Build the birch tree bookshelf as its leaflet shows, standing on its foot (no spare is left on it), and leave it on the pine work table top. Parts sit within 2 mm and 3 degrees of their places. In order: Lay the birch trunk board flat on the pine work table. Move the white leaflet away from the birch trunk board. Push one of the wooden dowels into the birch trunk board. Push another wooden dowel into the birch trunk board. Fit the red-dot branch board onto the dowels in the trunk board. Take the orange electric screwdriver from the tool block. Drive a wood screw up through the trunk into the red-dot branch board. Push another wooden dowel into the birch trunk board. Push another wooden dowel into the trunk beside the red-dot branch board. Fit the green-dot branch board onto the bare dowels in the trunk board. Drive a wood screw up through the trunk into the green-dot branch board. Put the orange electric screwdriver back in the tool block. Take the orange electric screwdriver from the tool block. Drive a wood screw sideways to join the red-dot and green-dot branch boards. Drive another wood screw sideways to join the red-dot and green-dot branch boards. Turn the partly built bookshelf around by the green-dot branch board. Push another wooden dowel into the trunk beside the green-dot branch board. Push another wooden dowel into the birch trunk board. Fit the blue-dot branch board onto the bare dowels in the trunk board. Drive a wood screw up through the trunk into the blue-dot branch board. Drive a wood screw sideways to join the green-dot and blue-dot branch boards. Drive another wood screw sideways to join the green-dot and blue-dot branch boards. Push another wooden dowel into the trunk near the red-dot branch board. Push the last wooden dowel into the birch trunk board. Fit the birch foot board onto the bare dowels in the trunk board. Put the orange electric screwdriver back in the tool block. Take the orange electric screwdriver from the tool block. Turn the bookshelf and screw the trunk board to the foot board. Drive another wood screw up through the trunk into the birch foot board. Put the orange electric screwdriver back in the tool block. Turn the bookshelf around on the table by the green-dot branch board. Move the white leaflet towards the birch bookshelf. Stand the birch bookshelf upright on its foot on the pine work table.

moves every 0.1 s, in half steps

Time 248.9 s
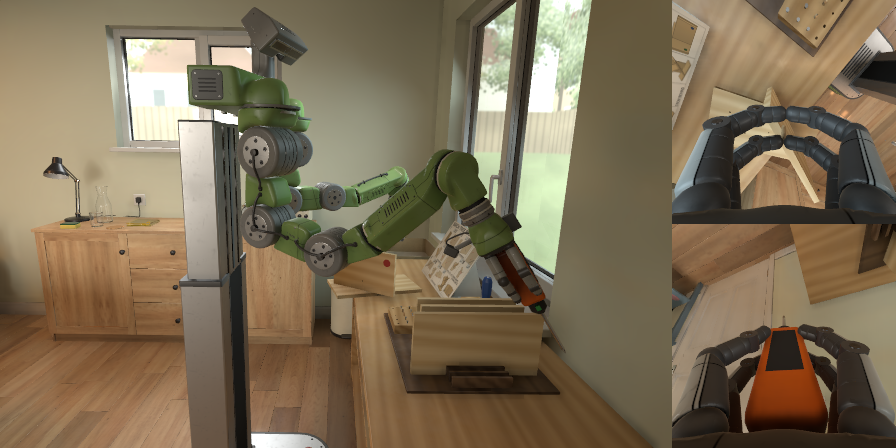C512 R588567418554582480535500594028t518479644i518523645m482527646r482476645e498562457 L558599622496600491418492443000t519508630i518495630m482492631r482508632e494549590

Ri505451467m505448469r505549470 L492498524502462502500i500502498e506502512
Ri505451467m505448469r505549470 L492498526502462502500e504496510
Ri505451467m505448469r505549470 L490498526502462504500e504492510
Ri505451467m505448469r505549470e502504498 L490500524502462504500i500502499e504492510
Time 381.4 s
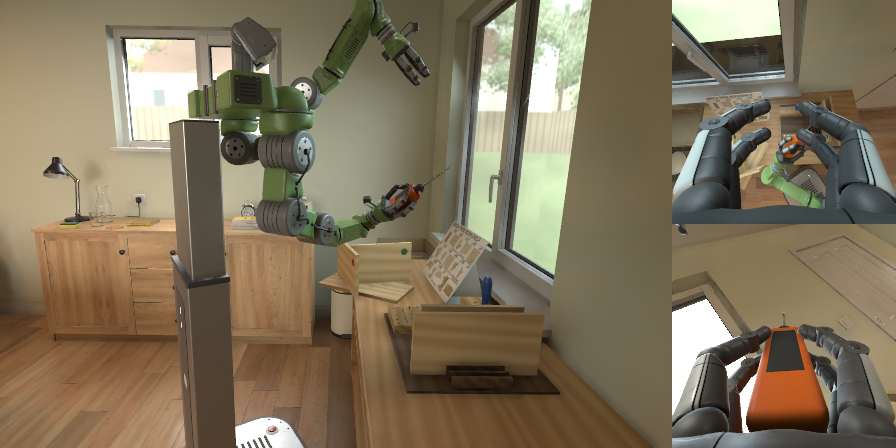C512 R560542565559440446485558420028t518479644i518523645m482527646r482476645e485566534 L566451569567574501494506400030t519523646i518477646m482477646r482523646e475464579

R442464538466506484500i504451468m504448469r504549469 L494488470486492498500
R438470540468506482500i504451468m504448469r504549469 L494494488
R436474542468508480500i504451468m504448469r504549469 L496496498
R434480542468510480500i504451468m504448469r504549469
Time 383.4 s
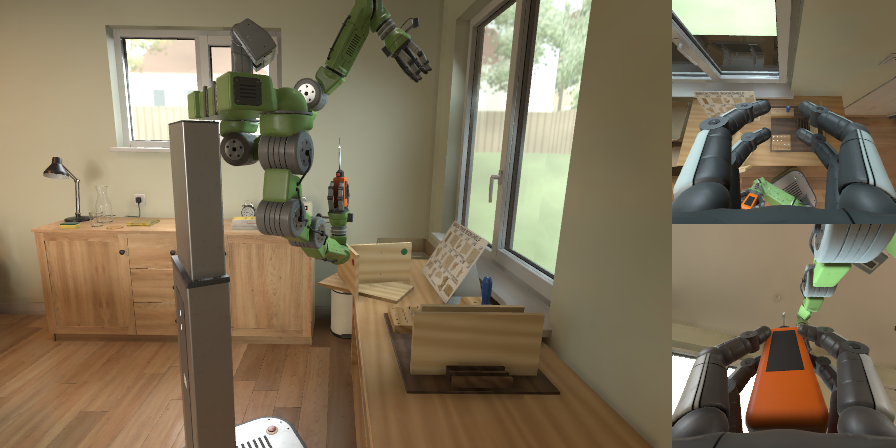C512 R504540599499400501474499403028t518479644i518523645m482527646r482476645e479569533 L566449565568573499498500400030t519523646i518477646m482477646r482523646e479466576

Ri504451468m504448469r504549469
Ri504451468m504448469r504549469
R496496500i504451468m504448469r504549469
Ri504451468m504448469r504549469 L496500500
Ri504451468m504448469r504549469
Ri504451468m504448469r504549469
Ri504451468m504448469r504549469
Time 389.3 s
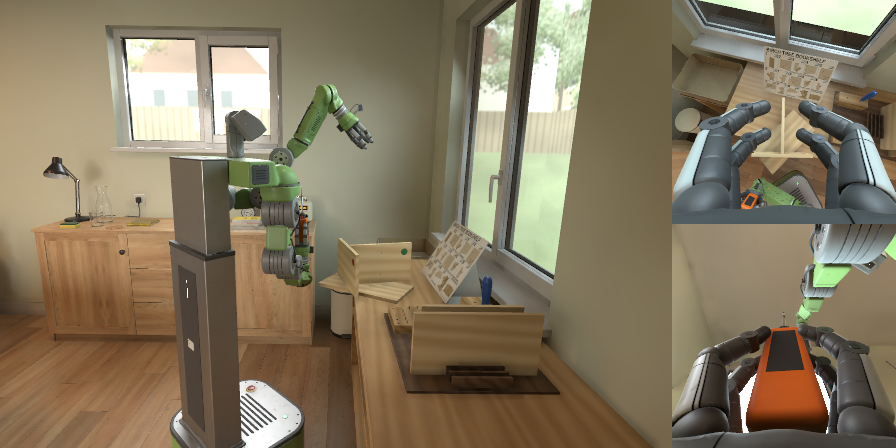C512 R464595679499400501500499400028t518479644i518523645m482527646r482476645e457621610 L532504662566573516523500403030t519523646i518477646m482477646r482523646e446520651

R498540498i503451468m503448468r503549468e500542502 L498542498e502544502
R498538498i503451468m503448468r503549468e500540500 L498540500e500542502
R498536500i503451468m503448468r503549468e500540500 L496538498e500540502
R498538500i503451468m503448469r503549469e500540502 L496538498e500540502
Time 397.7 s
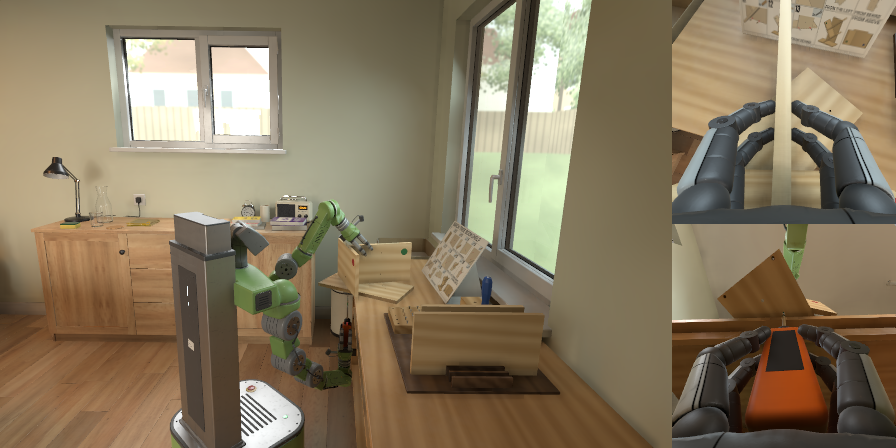C512 R516713663503400500499500400028t518479644i518523645m482527646r482476645e476735610 L536618663566573516524500403013t519513647i518484647m482484647r482513647e449634651

Ri503451468m503448469r503549469 Lt500492497i500513495m500512495r500487495
Ri503451468m503448469r503549469 Lt500479488i500533482m500532482r500468481
Ri503451468m503448469r503549469 Lt499468478i500547465m500547465r500454465
Ri503451468m503448469r503549469 Lt499466476i500549461m500548462r500453461
Ri503451468m503448469r503549469
Ri503451468m503448469r503549469 L496496500t500467477i500548462r500454462
Ri503451468m503448469r503549469 L496496502
Ri503451468m503448469r503549469
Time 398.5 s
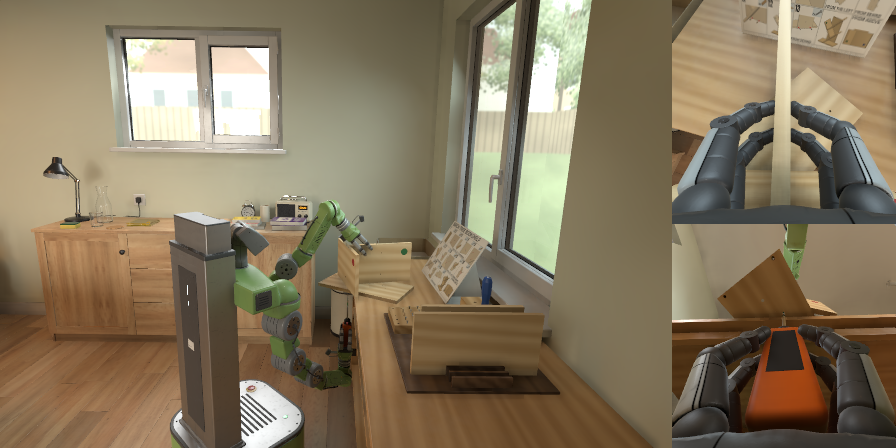C512 R516713663503400499499501400028t518479644i518523645m482527646r482476645e476735610 L536618663566573516523500403008t518510645i518486646m482486645r482510645e449634651

Ri503451468m503448469r503549469
Ri503451468m503448469r503549469
Ri503451468m503448469r503549469
Ri503451468m503448469r503549469 L496494500
Ri503451468m503448469r503549469 L498494500
Ri503451468m503448469r503549469 L498490500
Ri503451468m503448469r503549469 L496486500
Ri503451468m503448469r503549469 L490482500
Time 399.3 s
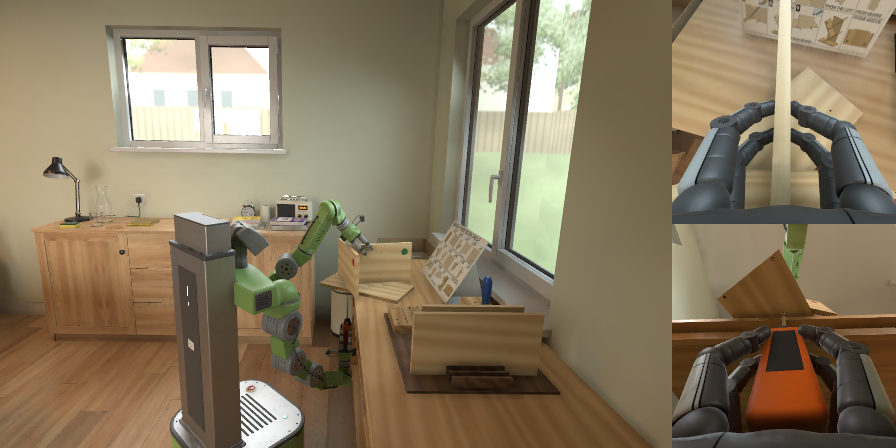C512 R516713663503400499499500400028t518479644i518523645m482527646r482476645e476735610 L537618663566574516524500403008t518510645i518486646m482486645r482510645e449634651

Ri503451468m503448469r503549469 L478480498
Ri503451468m503448469r503549469 L464478498
Ri503451468m503448469r503549469 L454480498
Ri503451468m503448469r503549469 L446478498
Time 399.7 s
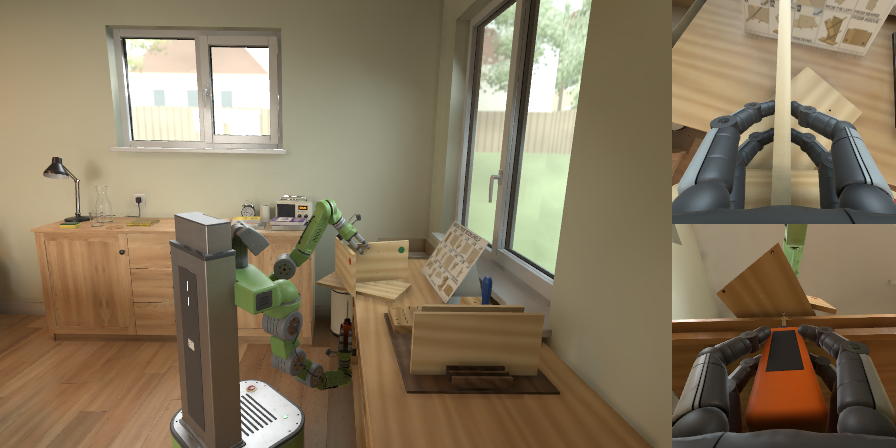C512 R516713663503400500499500400028t518479644i518523645m482527646r482476645e476735610 L532617663566573516524500403008t518510645i518486646m482486645r482510645e447634651

Ri503451468m503448469r503549469 L446480498
Ri503451468m503448469r503549469 L448484500
Ri503451468m503448469r503549469 L452490500
Ri503451468m503448469r503549469 L458494500
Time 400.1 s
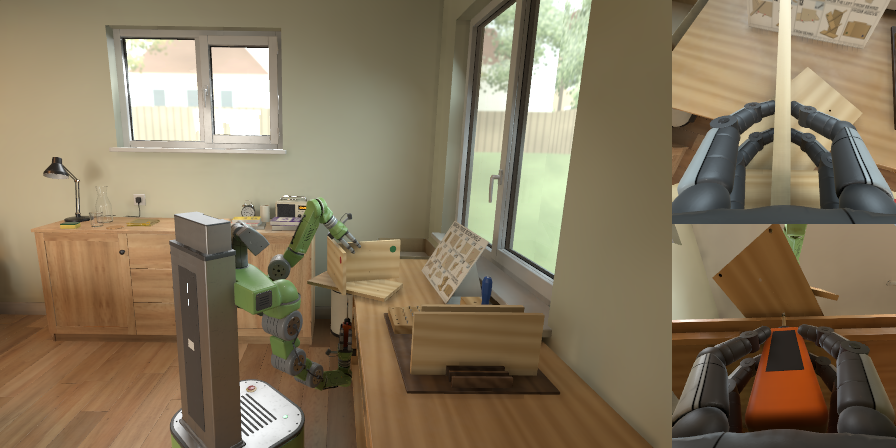C512 R516713663503400500499500400028t518479644i518523645m482527646r482476645e476735610 L523616663566573516524500403008t518510645i518486646m482486645r482510645e440636651

Ri503451468m503448469r503549469 L468494498
Ri503451468m503448469r503549469 L480498498
Ri503451468m503448469r503549469 L488500498
Ri502451468m503448469r503549469 L492500500
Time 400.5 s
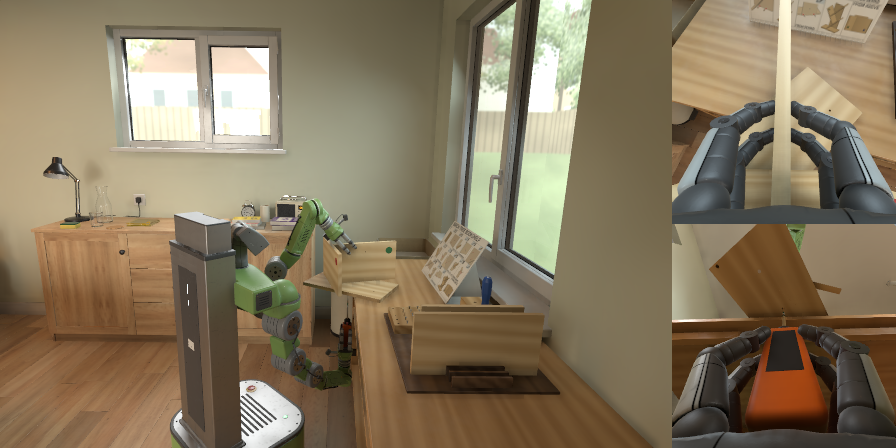C512 R516713663503400500499500400028t518479644i518523645m482527646r482476645e476735610 L519617663566573516523500403008t518510645i518486646m482486645r482510645e438638651

Ri502451468m503448469r503549469 L492496500
Ri502451468m503448469r502549469
Ri502451468m503448469r502549469
Ri502451468m503448469r502549469
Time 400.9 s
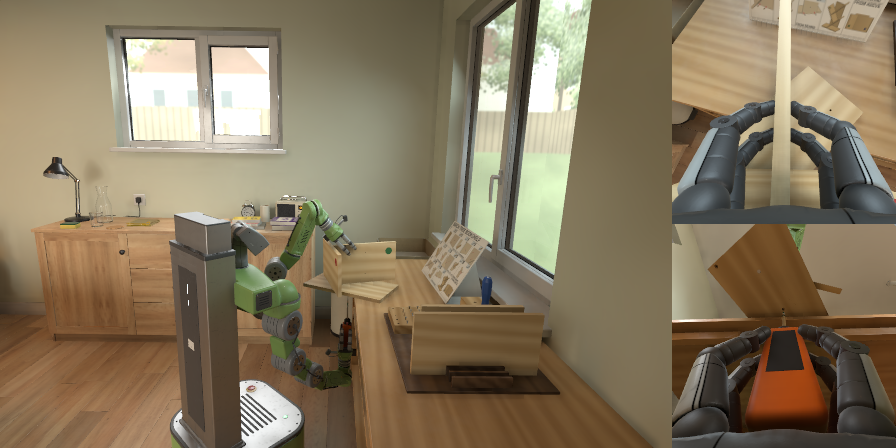C512 R516713663503400500499500400028t518479644i518523645m482527646r482476645e476735610 L519618663566573516523500403008t518510645i518486646m482486645r482510645e438638651

Ri502451468m503448469r502549469 L494492498500500502500
Ri502451468m503448469r502549469 L494492498
Ri502451468m503448469r502549469
R498492500i502451468m502448469r502549469
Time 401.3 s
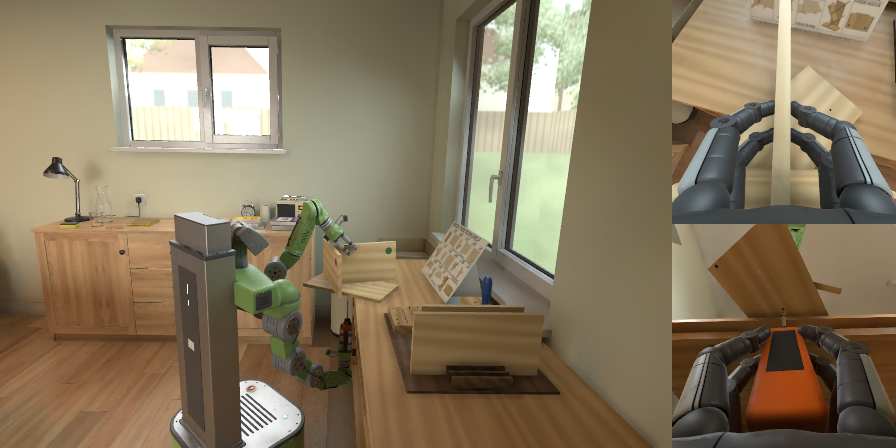C512 R516713663503400500499500400028t518479644i518523645m482527646r482476645e476735610 L519618663566574516524500403008t518510645i518486646m482486645r482510645e437638651

R498488500i502451468m502448469r502549469
R500484500i502451468m502448469r502549469
R500480500i502451468m502448469r502549469e498502496
R500478500i502451468m502448469r502549469e496500494
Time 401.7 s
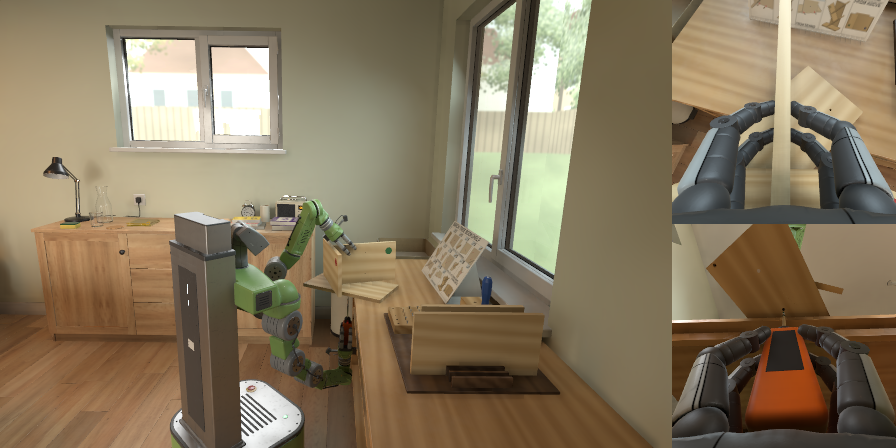C512 R516710664503400499499500400028t518479644i518523645m482527646r482476645e475735609 L519618663566573516524500403008t518510645i518486646m482486645r482510645e438638651

R500476500i502451468m502448469r502549469e498498496
R500478500i502451468m502448469r502549469e498498498
R498480500i502451468m502448469r502549469
R498482500i502451468m502448469r502549469
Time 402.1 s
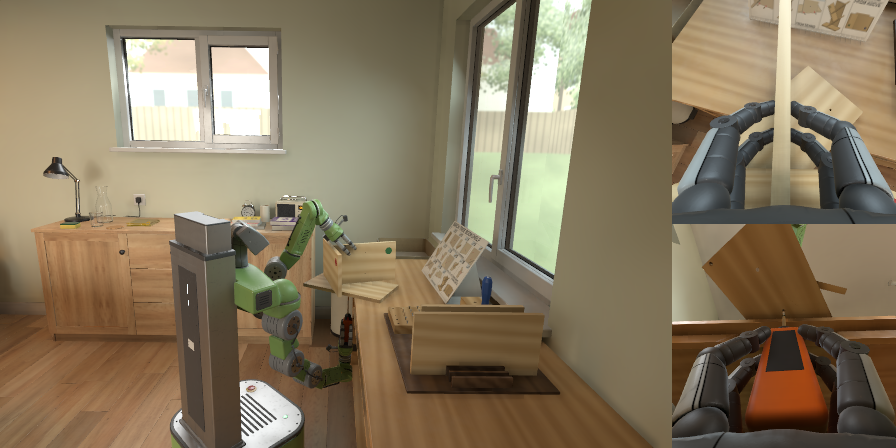C512 R516707664503400499499501400028t518479644i518523645m482527646r482476645e474735608 L519618663566573516524500403008t518510645i518486646m482486645r482510645e438638651

R498484498i502451468m502448469r502549469
R498486498i502451468m502448469r502549469
R498486500i502451468m502448469r502549469
R498486500i502451468m502448469r502549469
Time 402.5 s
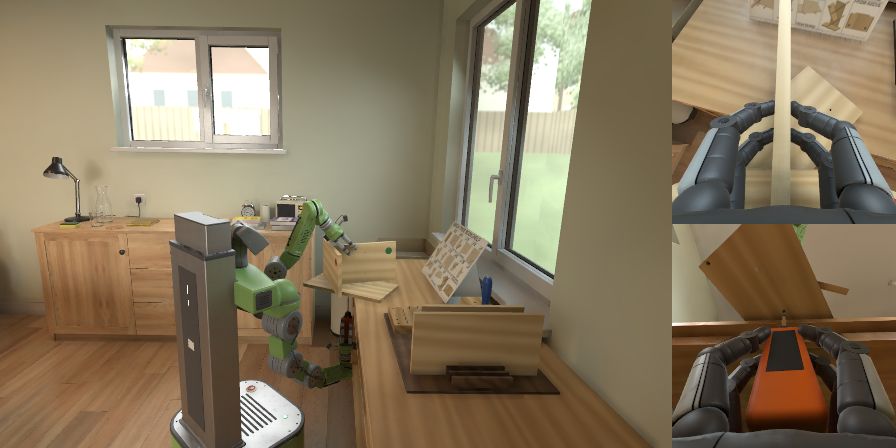C512 R516704664503400499499500400028t518479644i518523645m482527646r482476645e474734607 L519618663566573516524500403008t518510645i518486646m482486645r482510645e438638651

R498488500i502451468m502448469r502549469
R498488500i502451468m502448469r502549469
R498486500i502451468m502448469r502549469
R498486498i502451468m502448469r502549469
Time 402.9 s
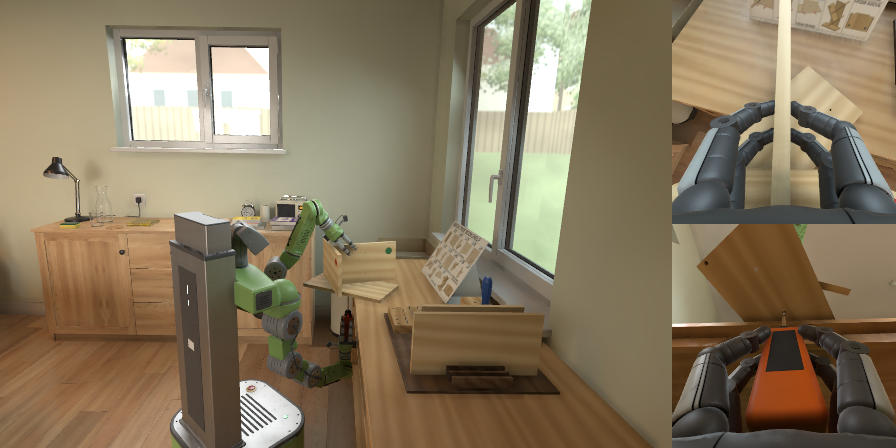C512 R516702664503400499499501400028t518479644i518523645m482527646r482476645e474734607 L519618663566573516524500403008t518510645i518486646m482486645r482510645e438638651

R498488498i502451468m502448469r502549469
Ri502451468m502448469r502549469
R498492500i502451468m502448469r502549469
Ri502451468m502448469r502549469
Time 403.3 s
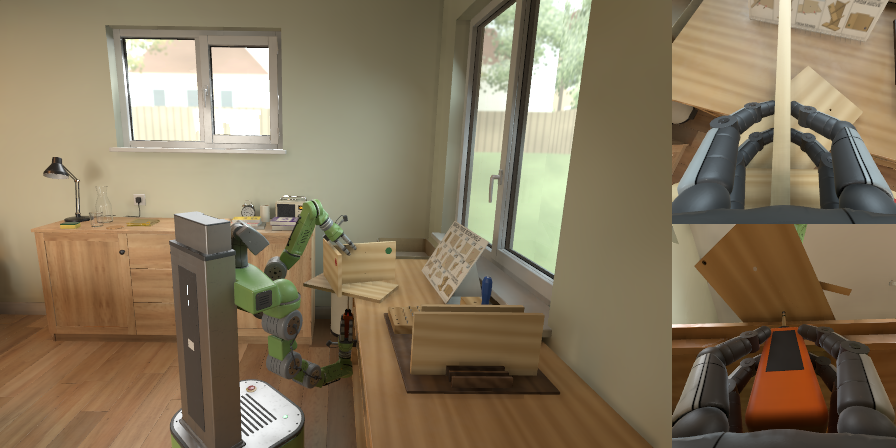C512 R516701664503400500499500400028t518479644i518523645m482527646r482476645e473734606 L519618663566573516524500403008t518510645i518486646m482486645r482510645e438638651

Ri502451468m502448469r502549469
Ri502451468m502448469r502549469
Rt500534482i502451468m502448469r502549469
Ri502451468m502448469r502549469
R496494500i502451468m502448469r502549469 L494494498
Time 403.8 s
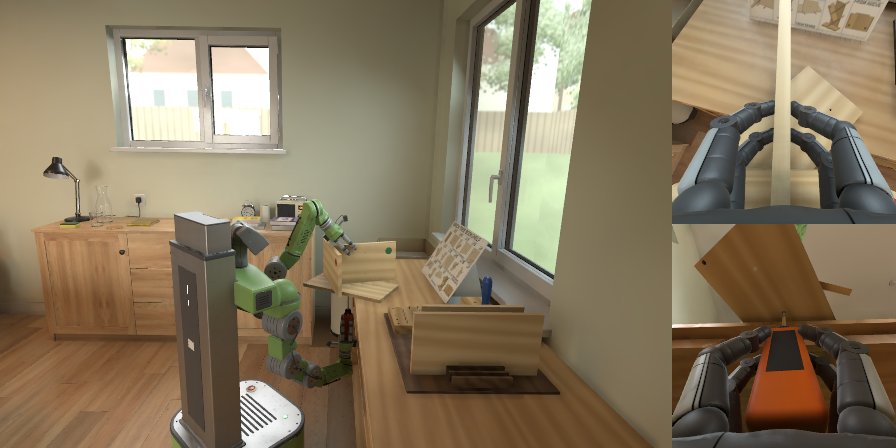C512 R516701664503400500499500400028t519479644i518523645m482527646r482476645e473733606 L519618663566573516524500403008t518510645i518486646m482486645r482510645e438638651

R496490500i502451468m502448469r502549469 L494498498
R496488500i502451468m502448469r502549469 L494502498e508514502
R498486498i502451468m502448469r502549469 L496508498e508518502
R498488498i502451468m502448469r502549469 L500512498e502516502
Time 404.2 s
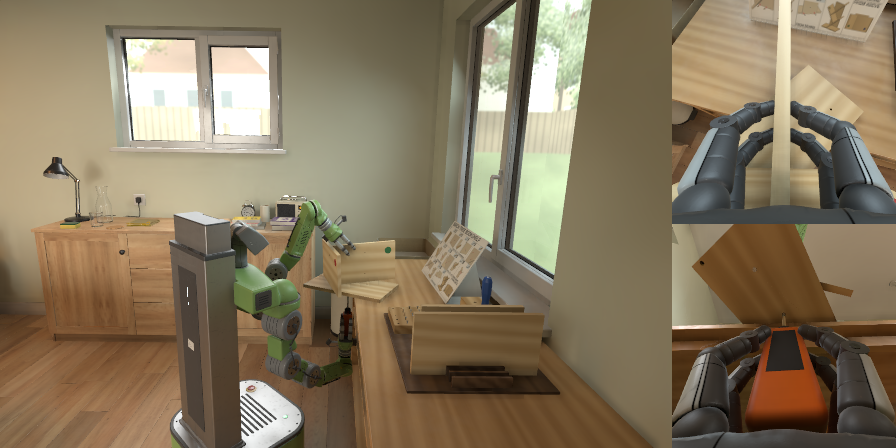C512 R516700664503400499499501400028t519479644i518523645m482527646r482476645e473733606 L518619663567573516524500403008t519510645i518486646m482486645r482510645e438640651

R498488500i502451468m502448469r502549469 L502518498e500516502
R500488500i502451468m502448469r502549469 L504522500e500518502
R500486500502500498500i502451468m502448469r502549469 L506526500e500518502
Ri502451468m502448469r502549469 L508530500e502518502
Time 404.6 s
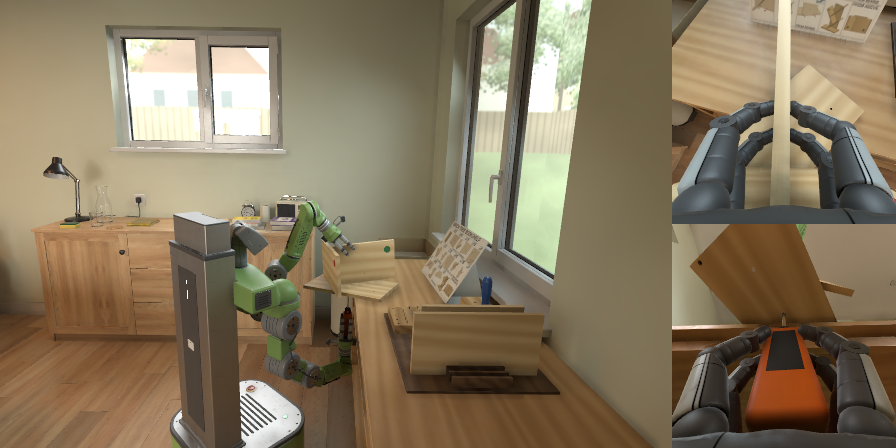C512 R516699663503400500499500400028t519479644i518523645m482527646r482476645e473733605 L517619663568571516524500403008t519510645i518486645m482486645r482510645e438642651

Ri502451468m502448469r502549469 Le502518502
Ri502451468m502448469r502549469 L512530500
Ri502451468m502448469r502549470
Ri502451468m502448469r502549470
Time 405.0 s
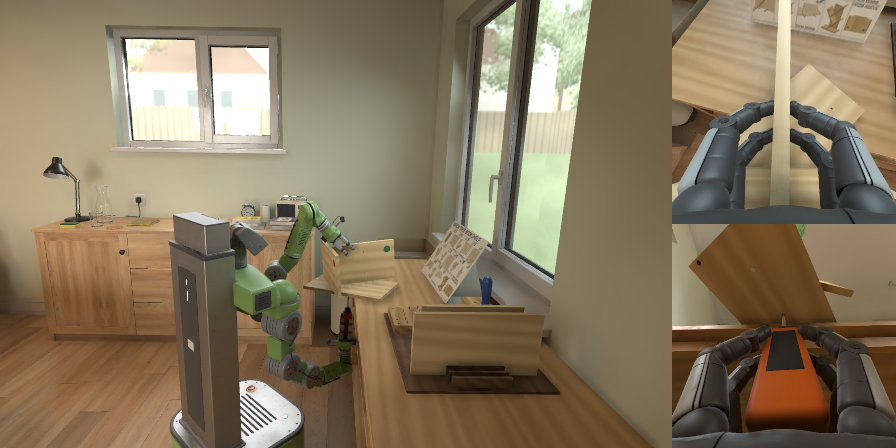C512 R516699663503400499499501400028t519479644i518523645m482527646r482476645e473734606 L517619663568571516524500403008t519509645i518486645m482486645r482510645e438642651

Ri502451468m502448469r502549470
Ri502451468m502448469r502549469
Ri502451468m502448469r502549469
R500486500i502451468m503448469r502549470
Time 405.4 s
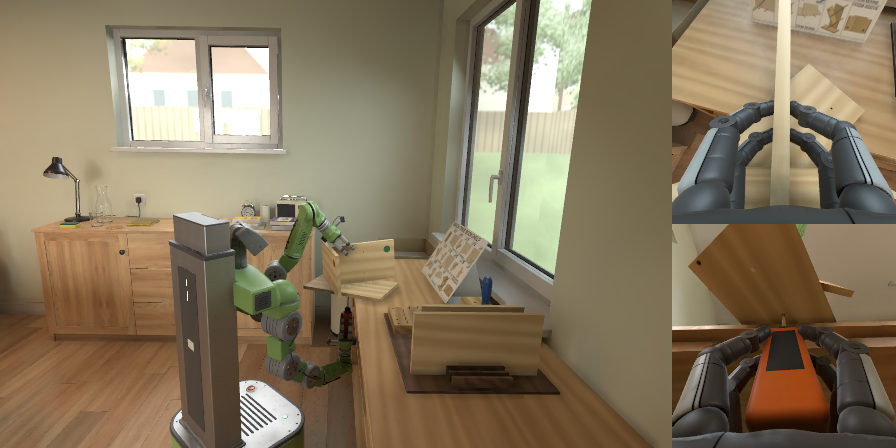C512 R516699663503400499499501400028t519479644i518523645m482527646r482476645e473734606 L517619663568571516524500403008t519510645i518486645m482486645r482510645e438642651

R500482500i502451468m503448469r502549470
R500476500
R498472500
R498470500
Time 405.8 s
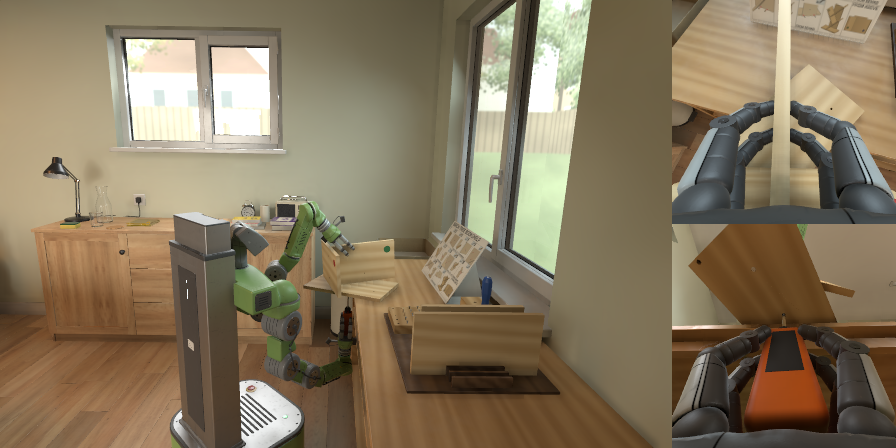C512 R516699664503400500499500400028t519479644i518523645m482527646r482476645e472734605 L517619663568571516524500403008t519510645i518486645m482486645r482510645e438642651

R500468500
R500468500
R500468500
hold
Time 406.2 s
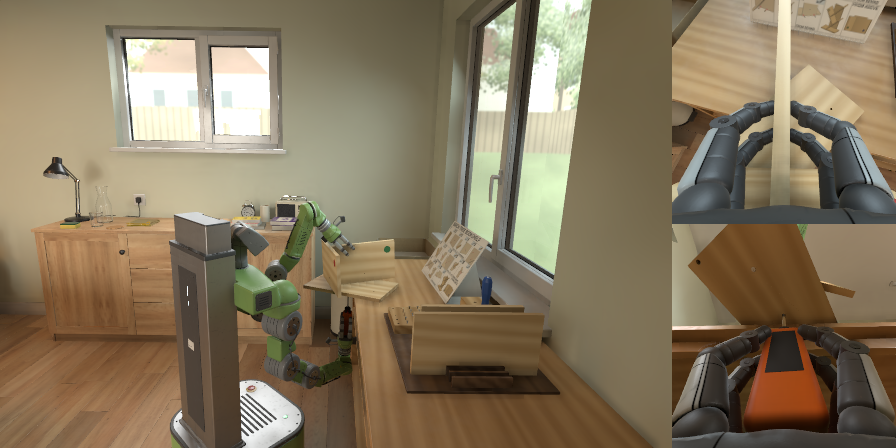C512 R516698664503400499499501400027t519479644i518523645m482527645r482476644e472733605 L517619663568571516524500403008t519510645i518486645m482486645r482510645e438642651

hold
hold
hold
hold
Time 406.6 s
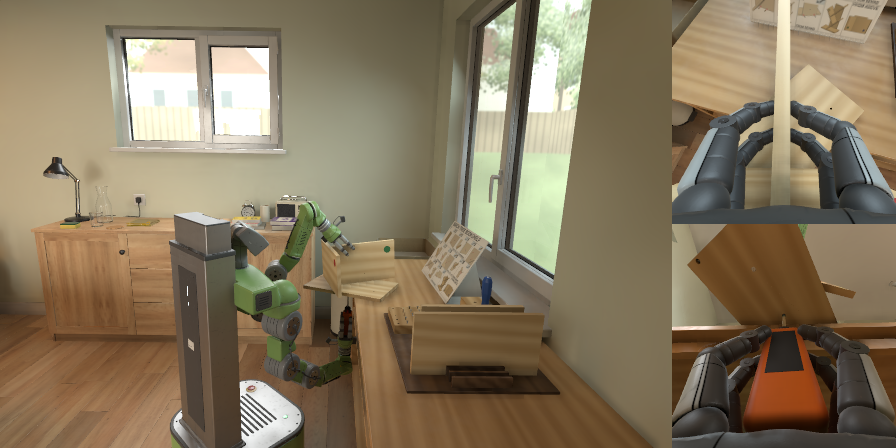C512 R516698664503400499499501400027t519479644i518523645m482527645r482476644e472733605 L517619663568571516524500403008t519510645i518486645m482486645r482510645e438642651

hold
R500472500
hold
R500472500
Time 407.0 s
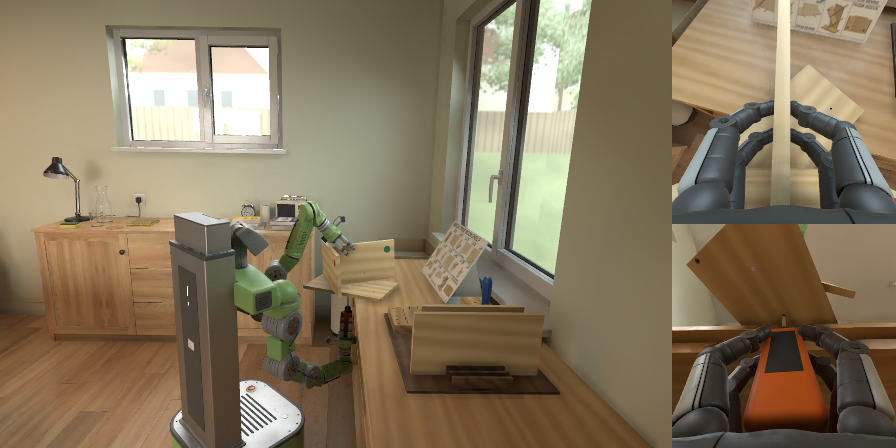C512 R516697664503400499499501400027t519479644i518523645m482527645r482476645e472733605 L517619663568571516524500403008t519510645i518486645m482486645r482510645e438642651

hold
R498472500
R498472500
R500472500
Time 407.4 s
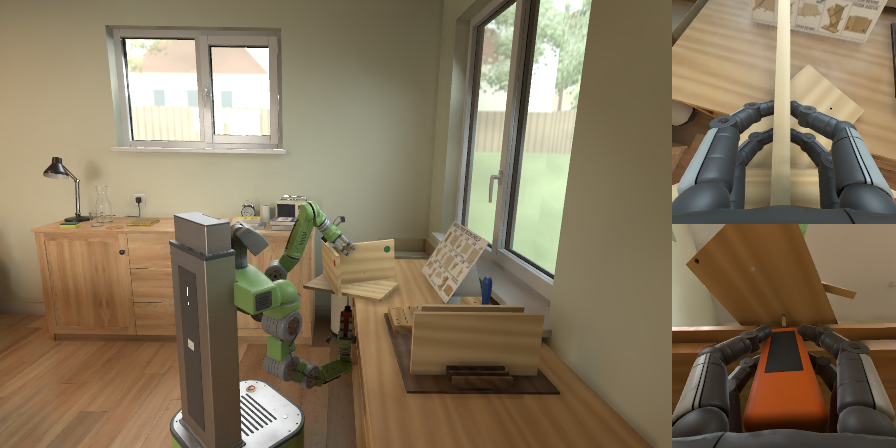C512 R516697664503400499498501400027t519479644i518523645m482527645r482476644e472733605 L517619663568571516524500403008t519510645i518486645m482486645r482510645e438642651

R500470500
hold
hold
hold
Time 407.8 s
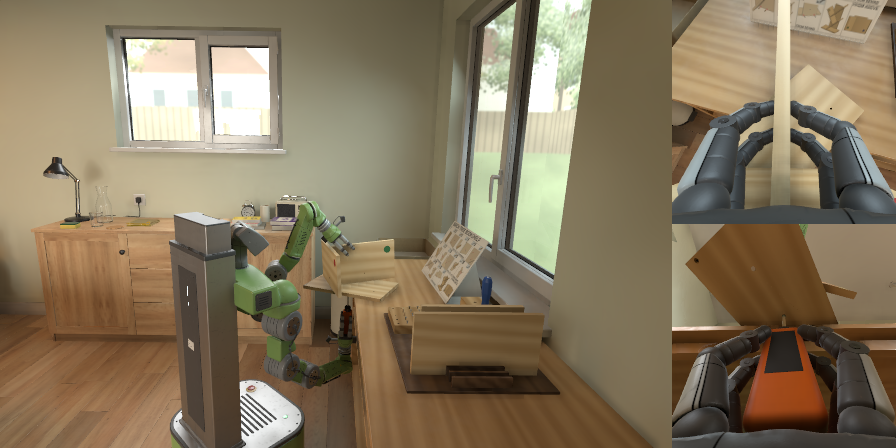C512 R516697664503400499498501400027t519479644i518523645m482527645r482476644e472733605 L517619663568571516524500403008t519510645i518486645m482486645r482510645e438642651

R500470500
hold
hold
R500470500
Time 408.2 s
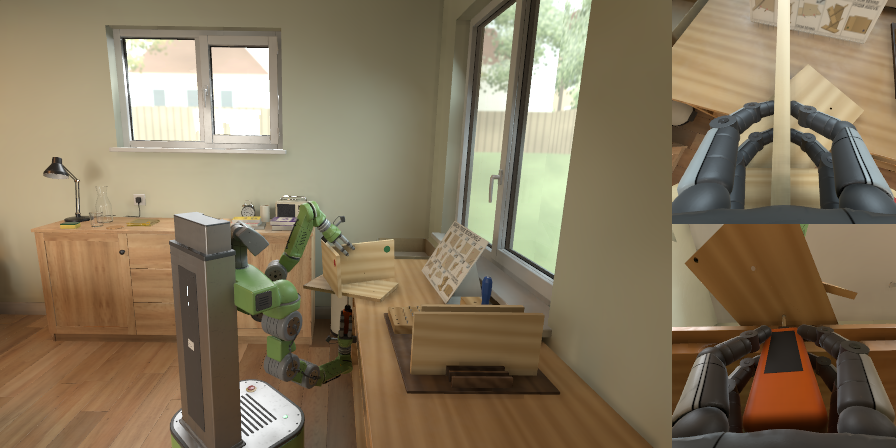C512 R516696664503400499498501400027t519479644i518523645m482527645r482476644e472733605 L517619663568571516524500403008t519510645i518486645m482486645r482510645e438642651

hold
hold
R498470500
Rt499521488i500458474m500452471r500552469
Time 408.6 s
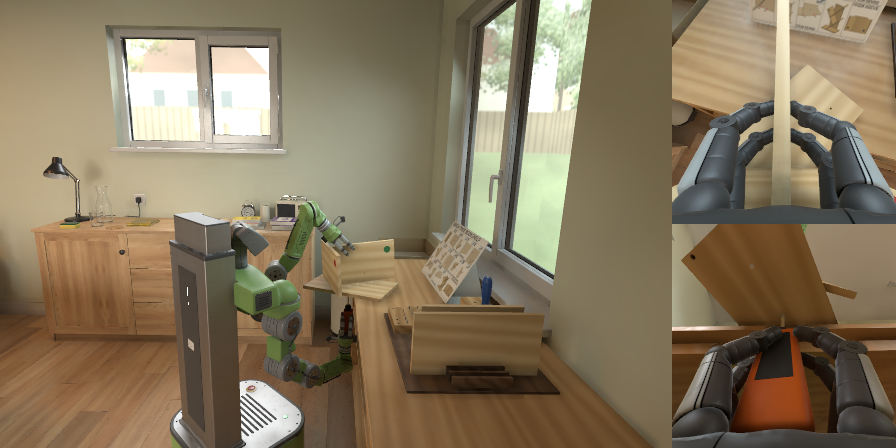C512 R516695663503400499498501400011t519491640i518518643m482524644r482473645e472733605 L517619663568571517524500403008t519509645i518486645m482487645r482510645e438642651

R498474502
R498472502
hold
hold
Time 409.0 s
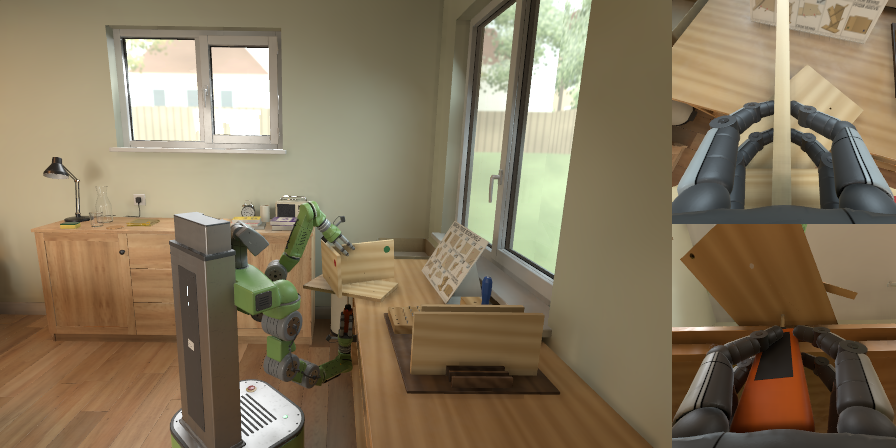C512 R516695663503400498498502400010t519492640i518518643m482524644r482473645e472733605 L517619663568571517524500403008t519510645i518486645m482487645r482510645e438642651

R498472500
hold
hold
R498472502
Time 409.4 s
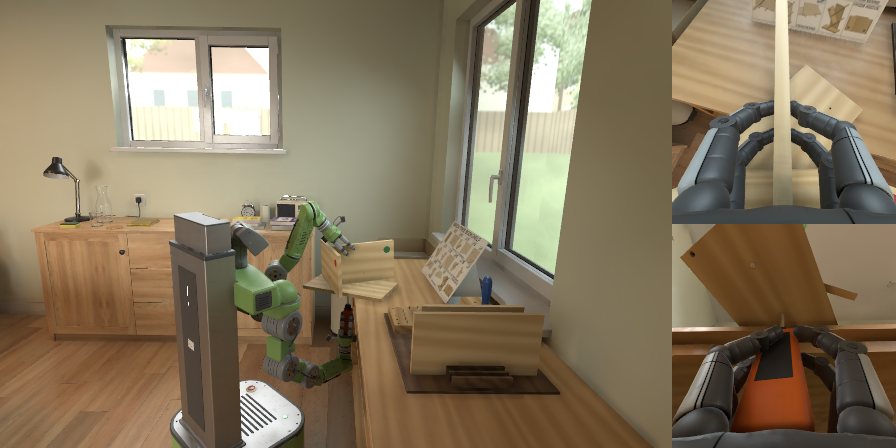C512 R516695663503400498498502400009t519492640i518518642m482524644r482473644e472733605 L517619663568572517524500403008t519509645i518486645m482487645r482510645e438642651

hold
R498470502
Li500548463m500546465
hold
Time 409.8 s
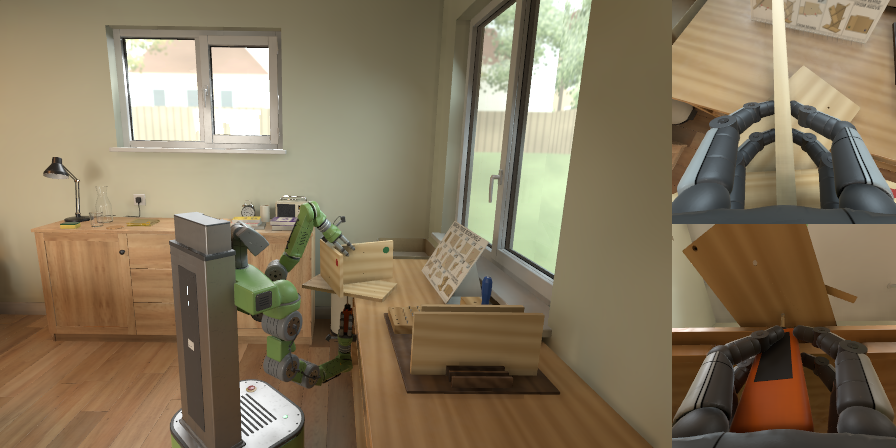C512 R516695663503400498497502400009t519493640i518518642m482524644r482473645e472733605 L517619663568572517525499403008t519509645i518486645m482488644r482511645e438642651

hold
L508528498
hold
hold
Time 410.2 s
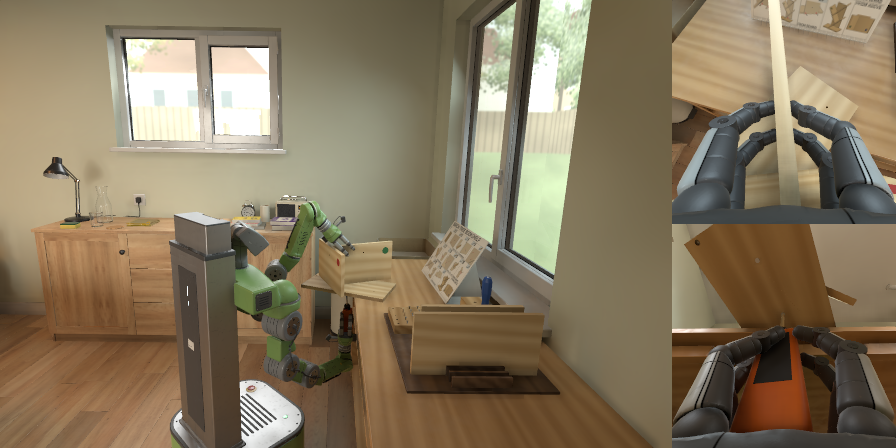C512 R515694663502400498497502400007t520494639i518517642m482524644r482473645e472732605 L517619663567572517525499403008t519509645i518486645m482488644r482512645e438641651

R502474502
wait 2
L508524498
L508520498
L508516498
